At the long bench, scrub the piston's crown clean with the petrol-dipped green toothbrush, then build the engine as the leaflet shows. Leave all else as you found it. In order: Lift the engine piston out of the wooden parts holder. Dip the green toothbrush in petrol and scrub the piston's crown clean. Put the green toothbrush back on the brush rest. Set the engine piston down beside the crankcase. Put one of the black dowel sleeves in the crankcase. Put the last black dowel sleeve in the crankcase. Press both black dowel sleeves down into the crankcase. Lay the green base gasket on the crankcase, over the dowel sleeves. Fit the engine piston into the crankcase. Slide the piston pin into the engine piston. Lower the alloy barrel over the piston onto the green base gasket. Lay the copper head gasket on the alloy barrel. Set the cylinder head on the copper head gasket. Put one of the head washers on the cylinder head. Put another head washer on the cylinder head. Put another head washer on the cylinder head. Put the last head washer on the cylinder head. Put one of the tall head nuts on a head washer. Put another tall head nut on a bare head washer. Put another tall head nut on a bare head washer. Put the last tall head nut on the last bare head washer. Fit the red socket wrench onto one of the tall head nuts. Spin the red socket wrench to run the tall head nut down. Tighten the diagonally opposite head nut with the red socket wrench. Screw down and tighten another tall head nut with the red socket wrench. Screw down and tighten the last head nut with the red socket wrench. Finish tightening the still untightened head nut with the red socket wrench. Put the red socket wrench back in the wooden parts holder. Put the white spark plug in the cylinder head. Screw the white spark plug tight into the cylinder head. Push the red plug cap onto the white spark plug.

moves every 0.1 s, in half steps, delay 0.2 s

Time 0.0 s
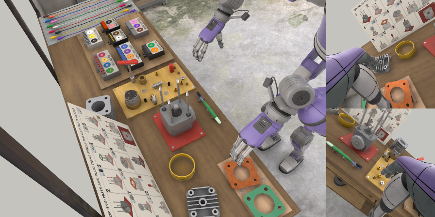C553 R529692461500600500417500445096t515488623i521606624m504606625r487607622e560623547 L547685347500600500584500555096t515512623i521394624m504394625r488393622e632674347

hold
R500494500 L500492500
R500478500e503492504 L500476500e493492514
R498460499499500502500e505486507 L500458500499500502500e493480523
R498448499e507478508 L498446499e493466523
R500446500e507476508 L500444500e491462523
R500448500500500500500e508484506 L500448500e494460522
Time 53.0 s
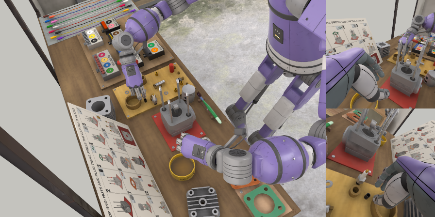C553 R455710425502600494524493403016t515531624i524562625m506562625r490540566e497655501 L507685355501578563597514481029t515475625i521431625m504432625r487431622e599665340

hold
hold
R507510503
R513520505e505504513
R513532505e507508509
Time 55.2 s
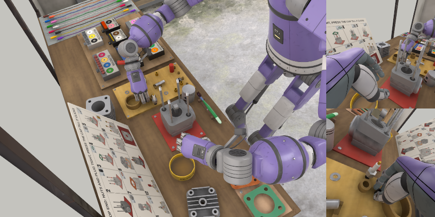C553 R457719426502600494525494403004t515537625i524556626m506555626r490540566e499658501 L507685355501578563597514481029t515475625i521431625m504432625r487431622e599665340

Rr500500497
Rt500511496i498492497m499494497r500500497
Rr500500497
Rr500500497
R500492500
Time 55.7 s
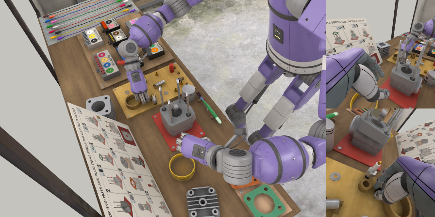C553 R457719426502600494524494403001t516540624i524556625m506555625r490540561e499658501 L507685355501578563597514481029t515475625i521431625m504432625r487431622e599665340

R500478500i498494498r500501497
R499466502
R499460502
R502452501500504500500t501511496r500501499
R506446502500512500500
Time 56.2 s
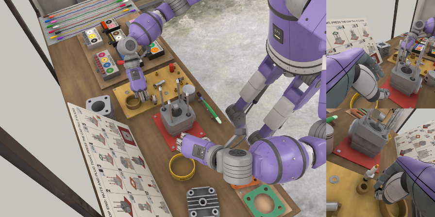C553 R457714426502600494524494403001t516540624i524557625m506555625r490541557e498655503 L507685355501578563597514481029t515475625i521431625m504432625r487431622e599665340

R514440504500522500500
R525428502498530499500
R535422495498536499500
R541424489500538500500
R547428480501538498500
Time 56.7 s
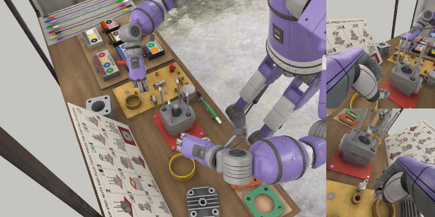C553 R461697427500600494506494400001t516540624i524557625m506555625r490542556e499650515 L507685355501578563597514481029t515475625i521431625m504432625r487431622e599665340

R550432473499538497500e495478511
R551436467499538497500
R553438461498538499500
R554442458500538500500
R554446453501538498500
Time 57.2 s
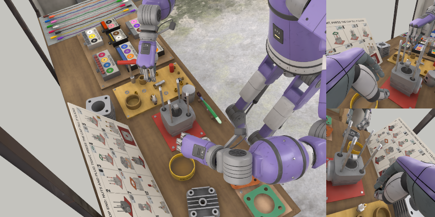C553 R474679420498600494471494404001t516540624i524557625m506555625r490542556e498646516 L507685355501578563597514481029t515475625i521431625m504432625r487431622e599665340

R556450449501538498500
R556456448500536500500
R558460444500538500500
R559466442501538498500t499511496m500495498r500501500
R558476439501538498500
